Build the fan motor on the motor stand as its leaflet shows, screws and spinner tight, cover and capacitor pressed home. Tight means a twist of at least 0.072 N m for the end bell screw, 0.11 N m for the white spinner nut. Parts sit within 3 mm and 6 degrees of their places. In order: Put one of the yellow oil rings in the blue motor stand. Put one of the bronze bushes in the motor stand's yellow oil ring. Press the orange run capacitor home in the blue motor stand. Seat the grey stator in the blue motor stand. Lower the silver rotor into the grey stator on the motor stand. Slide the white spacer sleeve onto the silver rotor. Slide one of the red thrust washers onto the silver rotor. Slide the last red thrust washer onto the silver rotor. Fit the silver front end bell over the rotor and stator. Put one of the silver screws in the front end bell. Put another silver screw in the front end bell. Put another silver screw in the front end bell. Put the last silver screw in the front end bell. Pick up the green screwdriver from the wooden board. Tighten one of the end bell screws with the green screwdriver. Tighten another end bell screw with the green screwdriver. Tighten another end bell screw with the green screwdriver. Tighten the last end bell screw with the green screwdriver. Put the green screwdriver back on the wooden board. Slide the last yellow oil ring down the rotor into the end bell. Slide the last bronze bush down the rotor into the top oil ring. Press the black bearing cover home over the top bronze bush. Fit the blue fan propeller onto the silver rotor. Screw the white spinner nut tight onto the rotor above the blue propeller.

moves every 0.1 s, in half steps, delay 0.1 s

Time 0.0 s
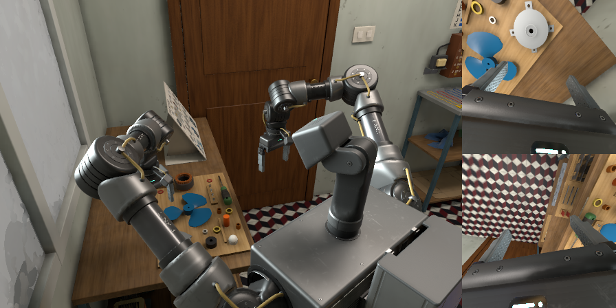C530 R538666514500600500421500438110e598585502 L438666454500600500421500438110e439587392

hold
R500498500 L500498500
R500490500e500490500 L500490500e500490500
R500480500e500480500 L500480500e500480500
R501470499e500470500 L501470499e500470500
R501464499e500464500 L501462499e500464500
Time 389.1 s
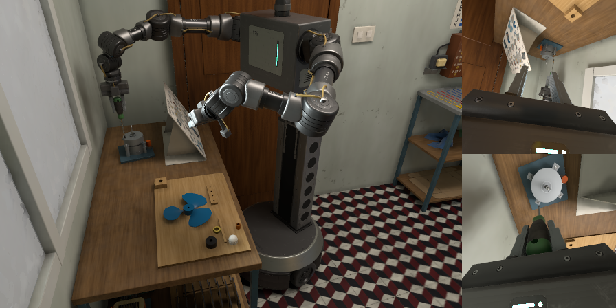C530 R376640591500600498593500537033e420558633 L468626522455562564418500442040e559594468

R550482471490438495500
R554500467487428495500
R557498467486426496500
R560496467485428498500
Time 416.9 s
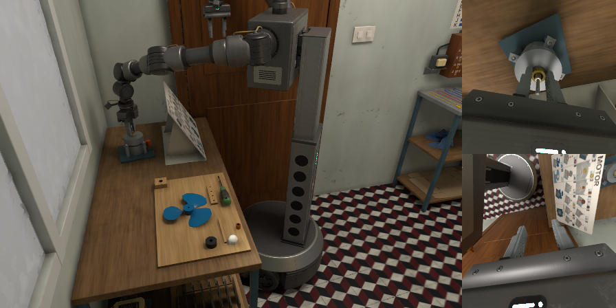C530 R483576636500600500404500473048e519489691 L378680605500600500524500597025e430586581

hold
hold
L500500500500500500510
L500500500500500500508
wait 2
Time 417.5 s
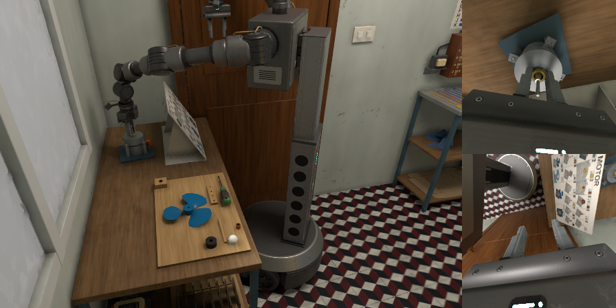C530 R483576636500600500404500473048e519489691 L378680605500600500524500597032e430587581

hold
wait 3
L503478497
L504452496
L505420493
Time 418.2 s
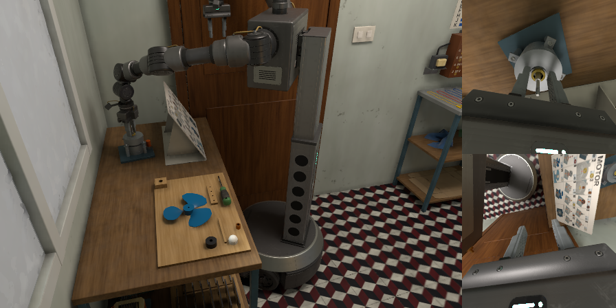C530 R483576636500600500404500473048e519489691 L378677605500600500524500597033e429583578

L513410488
L534422463500498500500
L558454439e499448377
L572480421500496500500e509460367
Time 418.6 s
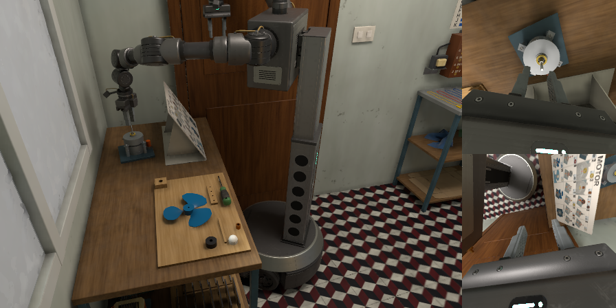C530 R483576636500600500404500473048e519490692 L383662600499600500523500597033e427571560

L579494417
L580498416500496497500
L579498417
L579490417500496497500
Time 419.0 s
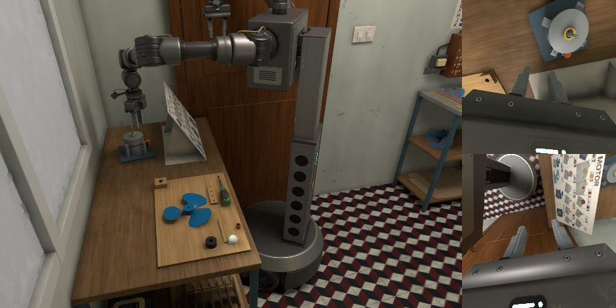C530 R483576636500600500404500473048e519490692 L398660584499600500521500598033e432568536

L578486419
L578484419500496500500e547476406
L579486417e551474413
L579500417e555490415
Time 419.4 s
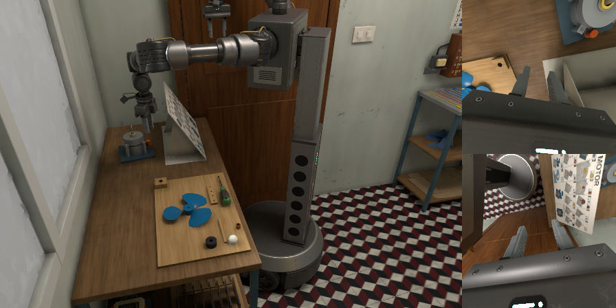C530 R483576636500600500404500473048e519490692 L415657565499600500519500598033e441564516

L577516422500496497500e558512415
L573536423e557522423
L570548425e559532431
L569556427499498499500e560540435
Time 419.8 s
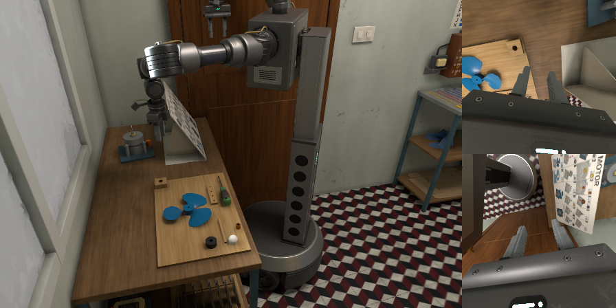C530 R483576636500600500404500473048e519489692 L429661552499600500517500599033e453568500

L566558430500496500500
L566558432
L567558431500498500500
L567558431500498500500
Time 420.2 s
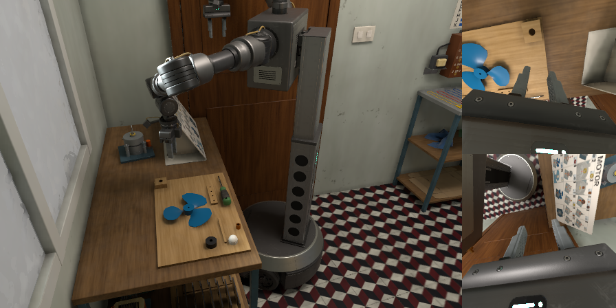C530 R483576636500600500404500473048e519489692 L442673538500600500515500599033e466575488

L568558430500496500500
L567554428
L570546425500498500500
L573536423500498500500
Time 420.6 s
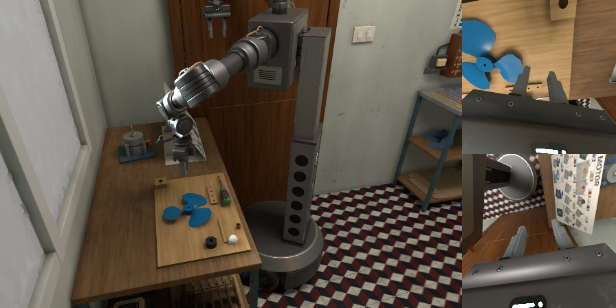C530 R483576636500600500404500473048e519489692 L455685523500600500513500599033e481577479

L576524423500496500500
L578514419
L576506420500496500500
L578502419
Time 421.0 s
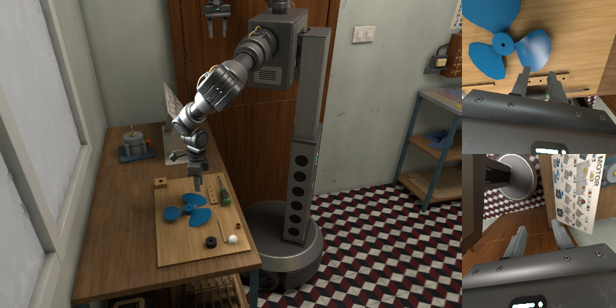C530 R483576636500600500404500473048e519489692 L471689507500600500511500599033e500574473

L578500419500496500500
L578502419
L578504419500496500500e587476494
L578504419e582480498
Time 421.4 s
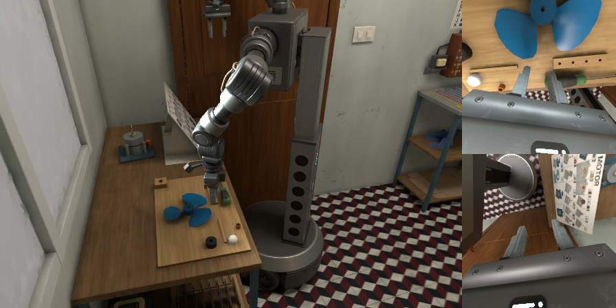C530 R483576636500600500404500473048e519489692 L486690490500600500509500600033e518569470

L576506420
L567512428500498500500
L557520440
L537524461499498501500
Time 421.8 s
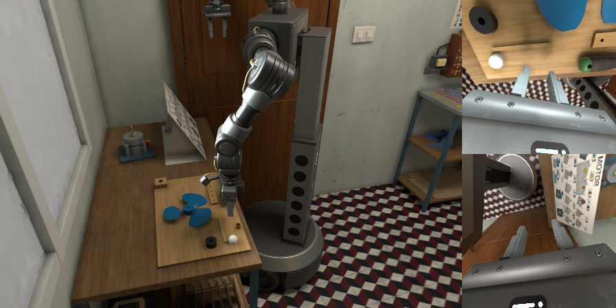C530 R483576636500600500404500473048e519489692 L501692475500600500507500600033e529566470

L520524477e508516500
L506516492e506514500
Re500498500 L503506497
hold
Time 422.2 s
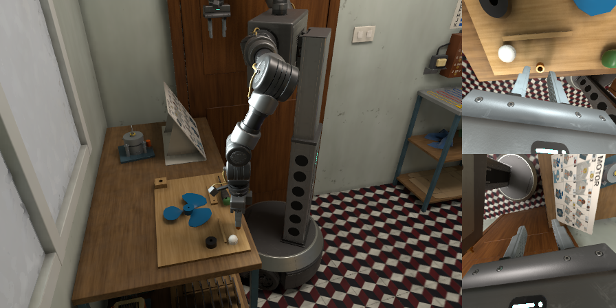C530 R483576636500600500404500473048e520490691 L505696471500600500507500600033e530569470

hold
hold
hold
L499508501
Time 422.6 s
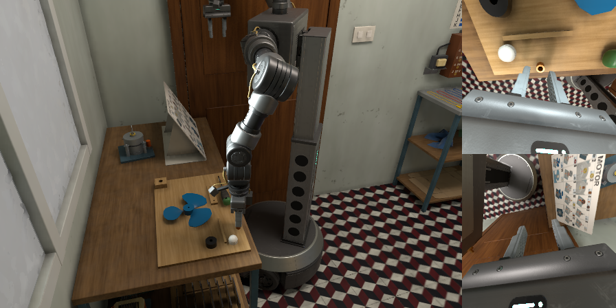C530 R483576636500600500404500473048e519490691 L505696471500600500507500600033e529568470

L496516504
L496518504
L499514501e504518499
L499512499e534530504
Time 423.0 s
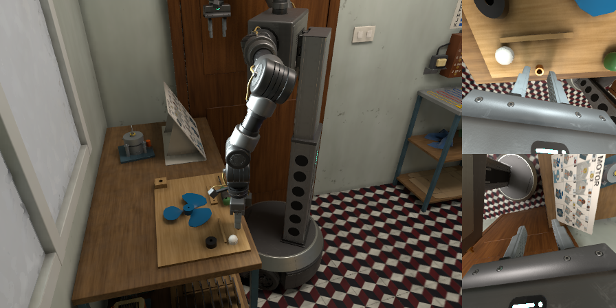C530 R483576636500600500404500473048e519490691 L504699471500600500507500600033e528571470

L501510501e558542507
L504506502e544532506
Le520516504
L500500500
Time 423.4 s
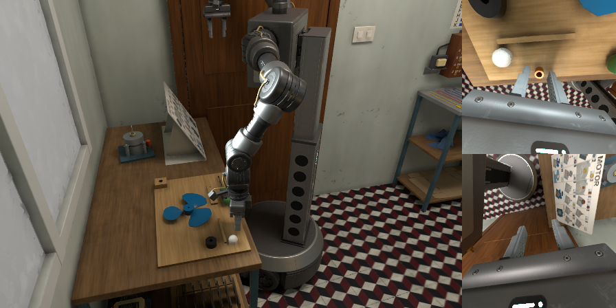C530 R484576636500600500404500473048e519489691 L504701471500600500506500600033e536577471

hold
L499500501
hold
L501498501500500500479
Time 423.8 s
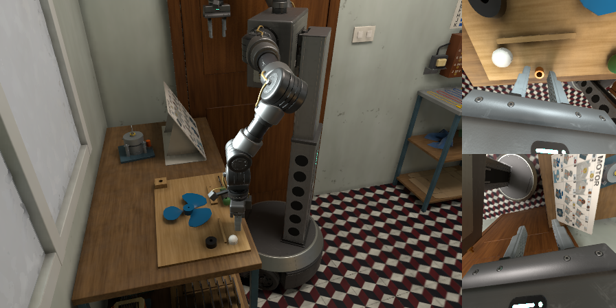C530 R483576636500600500404500473048e519489691 L504701471500600500507500600033e536577471

hold
L500500500
hold
hold
